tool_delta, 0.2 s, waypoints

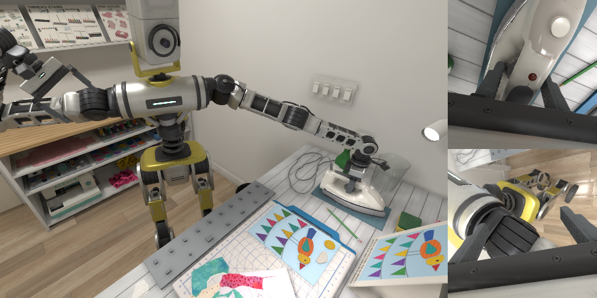R -431 225 605, 50 83 24, -54 51 -67, 110. L 534 649 689, 0 100 0, -58 0 -81, 55. Base. Camera 1489, -1 54 84, 100 2 0

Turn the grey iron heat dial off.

R500500500 L500499500500500482500 B500500500
